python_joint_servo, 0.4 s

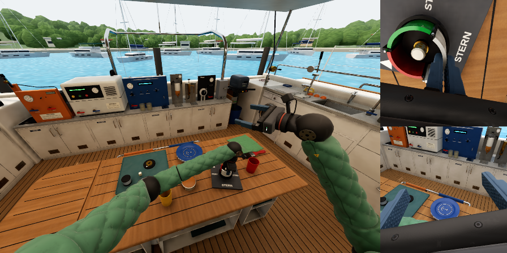R joints 21 43 1 142 -119 61 -4, 630 -240 568, 76 63 -16, 65 -72 25, 110. L joints 50 -1 -68 81 45 -101 156, 700 -254 97, 0 1 -100, -100 5 1, 5. Torso joints 790. Camera 152 -6 811, 84 0 -54, 0 -100 0
right.servo_j([0.374, 0.746, 0.025, 2.479, -2.080, 1.068, -0.067])
right.gripper.move(0.110)
left.servo_j([0.866, -0.012, -1.182, 1.417, 0.792, -1.768, 2.728])
left.gripper.move(0.005)
torso.move(0.790)

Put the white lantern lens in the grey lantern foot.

left.servo_j([0.857, -0.013, -1.186, 1.402, 0.782, -1.750, 2.720])
left.gripper.move(0.000)
